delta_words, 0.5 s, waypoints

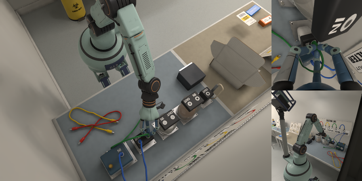R 49 869 170, 1 74 -68, 15 -67 -73, 7, tips 0 -10 144, 8 6 146, -12 8 146. Base. Camera 991, -1 91 41, 100 2 0

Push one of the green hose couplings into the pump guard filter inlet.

R up 14 away 4 tipaway 0 open 24t500487502i512505500m491504500 B500500500
